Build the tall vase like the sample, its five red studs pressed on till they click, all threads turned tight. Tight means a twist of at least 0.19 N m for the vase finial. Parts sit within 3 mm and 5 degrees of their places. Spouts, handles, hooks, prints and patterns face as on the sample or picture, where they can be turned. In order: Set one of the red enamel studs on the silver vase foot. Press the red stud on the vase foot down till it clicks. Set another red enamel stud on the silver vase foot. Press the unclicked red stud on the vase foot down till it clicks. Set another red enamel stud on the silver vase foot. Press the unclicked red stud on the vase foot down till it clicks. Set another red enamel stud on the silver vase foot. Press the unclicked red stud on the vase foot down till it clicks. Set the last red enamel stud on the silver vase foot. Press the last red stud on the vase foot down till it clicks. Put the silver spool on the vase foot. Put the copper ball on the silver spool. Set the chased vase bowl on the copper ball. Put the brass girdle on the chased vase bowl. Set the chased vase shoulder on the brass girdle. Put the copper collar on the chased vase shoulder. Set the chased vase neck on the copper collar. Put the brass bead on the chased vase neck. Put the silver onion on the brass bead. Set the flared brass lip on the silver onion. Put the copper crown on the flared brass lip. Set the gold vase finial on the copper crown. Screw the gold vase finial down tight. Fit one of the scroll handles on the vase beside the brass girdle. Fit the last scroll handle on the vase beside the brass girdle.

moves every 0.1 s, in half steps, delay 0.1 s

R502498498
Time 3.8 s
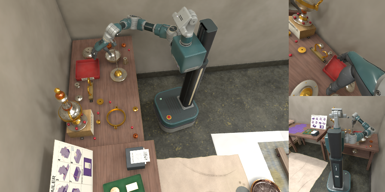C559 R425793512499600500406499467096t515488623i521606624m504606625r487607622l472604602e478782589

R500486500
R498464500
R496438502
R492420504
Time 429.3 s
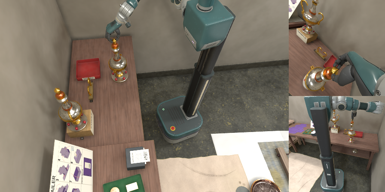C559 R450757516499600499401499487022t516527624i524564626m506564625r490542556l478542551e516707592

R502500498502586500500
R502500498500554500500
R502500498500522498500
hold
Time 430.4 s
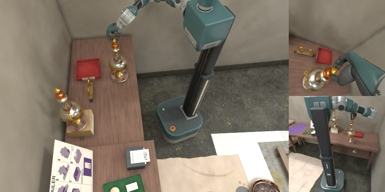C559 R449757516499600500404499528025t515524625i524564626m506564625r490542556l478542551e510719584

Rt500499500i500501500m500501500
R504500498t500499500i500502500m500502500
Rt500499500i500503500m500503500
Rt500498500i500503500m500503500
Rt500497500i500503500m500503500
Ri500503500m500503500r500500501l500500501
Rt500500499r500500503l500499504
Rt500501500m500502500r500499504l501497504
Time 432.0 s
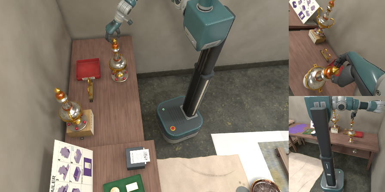C559 R450758516500600501423501436032t516523624i524570626m506570625r490540566l478540558e519699596

R502496498498424502500l501500501
R504498498498422500500
R504498496500414500500
R504498496500404500500l500499501
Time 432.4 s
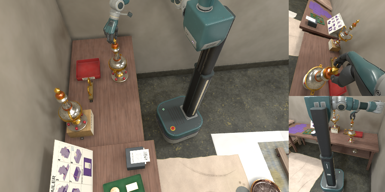C559 R450757516500600500471500404032t516523624i524570626m506570625r490540566l479540559e516705593

R504498496500398500500
R504498496500396500500e438552436
R506500498500402500500e436528436
R506498498500412500500t499501500i499498500m500499500
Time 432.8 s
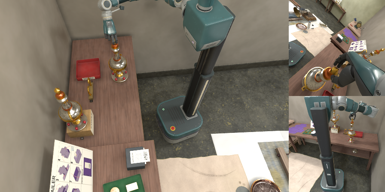C559 R450757516500600499543499410032t516523624i524570626m506570625r490540566l478539560e504715581

R506498500502444500500t499504500i499494500m500495500
R504498500502476500500t499500500
Ri500494500m500495500
Ri500494500m500495500
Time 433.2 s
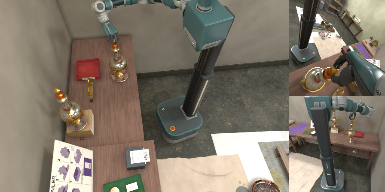C559 R450757516500600499565499424027t515523624i523565626m506565625r490540566l478539560e499717575

Ri500499500m500495500
Rm500495500
Rt500507499i499495498m500498499r500500499l500500499
Rt501514497i499491497m500496497r500500497l501500497
Rt501519496i499489497m500493497
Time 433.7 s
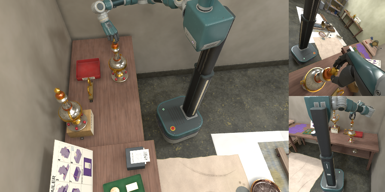C559 R450757516500600500565500424024t515524624i524563626m506563626r490540566l478539559e499717575

R504500500500502502500t501515496i499490497m500494497r500500497l501501497
R504500500502528502500t501514497r500500497l501501497
R502500500502562500500r500500497
R502500500500586500500t502516496i498489497m500493497r500500497l500500498
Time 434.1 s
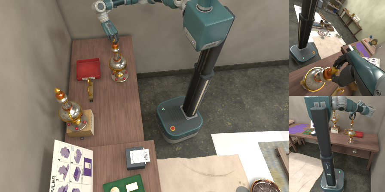C559 R450757516500600500558500419023t514525624i524562626m506563625r490540562l479540556e501716577

R502500502500600500500t503518495m500491496r500500497l500500498e562454568
R502500502500604500500t504520494i498488496m500490496l500500498
R502500502500602502500m499490496r500501497l500501498
R502500502498594502500i497487496
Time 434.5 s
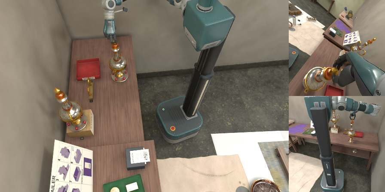C559 R450757516500600501485501401022t514526624i525562626m507563625r490540559l479540553e515704592

R504500500498584502500t504519495l500501499
R504500500500578500500
R504502500500576500500i498486495r499501499l500501499
R504502500500576500500
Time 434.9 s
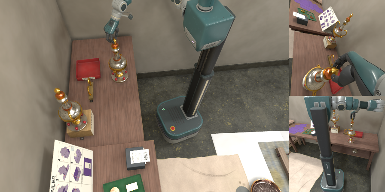C559 R450757516500600500431500428022t515526624i524563626m506563625r490541557l479541552e519698596

R506502500502580500500
R504502500502590500500r500502499
R504502500500598500500
R504500500500596500500
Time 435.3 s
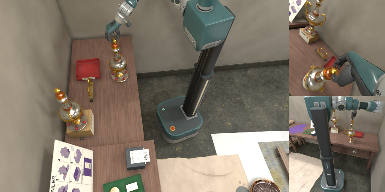C559 R449757516500600500404500472022t515526624i525562626m506563625r490542556l478542551e517703594

R504500498502582500500t503514496i498491497m500493497
R504500498502548500500t501504499i499497499m500498499r500499500
Rt500499500i500501500m500501500
Ri500502500m500502500
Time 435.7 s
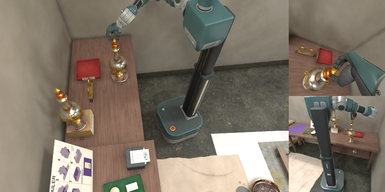C559 R449757516499600499404499527023t514525624i525562625m506563625r490543556l478542551e510717585

Rt500499500i500502500m500502500
Rt500498500i500502500m500502500
R504500498t500496500i500504500m500503500
Rt500497500i500503500
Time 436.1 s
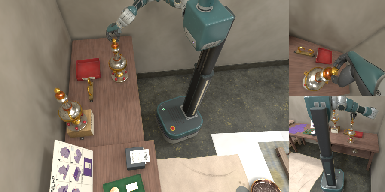C559 R449757516499600500404500528029t514522624i525566626m506566625r490542556l478542551e510717585

Rt501500500i500505500m500503500r500499502l500499501
Rt501502500i499503500m500503500r500498506l501498505
R502498498500492500500l500499504
R502500498500464500500l500499503
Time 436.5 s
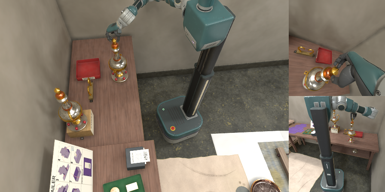C559 R449757516500600500403500526033t515522624i524570626m506570625r490540561l479540555e510717585

R504500500500432500500t500501500r500500502l500500502
R506498502500410500500r500500502
R506496500498400500500r500500502
R502496498498406500500r500500502l500500502
